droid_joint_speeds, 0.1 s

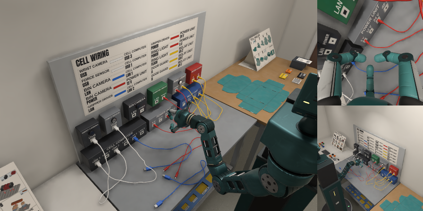R joints 108 28 115 19 -60 161, -51 -570 160, -10 -70 -70, -9 71 -70, 23, tips 0 -19 137, 17 10 137, -18 10 137. Torso joints 535. Base. Camera 658 20 976, -56 -56 -61, -71 71 1

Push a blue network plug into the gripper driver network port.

[0.03, 0.01, -0.02, 0.04, 0.00, -0.01, 0.84, 0.000, 0.000, 0.000, 0.000, 0.000, 0.000, 0.000, 0.000, 0.000, 0.000, 0.000, 0.000, 0.00]
